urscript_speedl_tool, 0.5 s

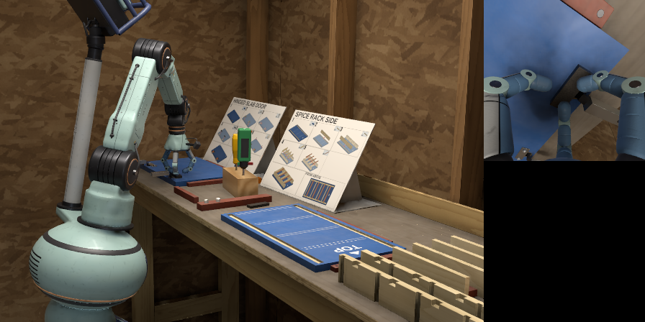R -232 519 2394, 0 100 0, -89 1 -46, 35, tips 0 -26 132, 22 13 132, -22 13 132. Base. Camera 548, 0 19 98, 100 0 0

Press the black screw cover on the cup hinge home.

speedl(in_tool([-0.002, 0.000, 0.036, 0.00, 0.00, -0.02]), a=5)
rq_move(189)
set_thumb([0.000, 0.000, 0.000])
set_index([0.001, 0.000, 0.002])
set_middle([-0.002, 0.000, 0.003])
set_base([0.000, 0.000, 0.000])
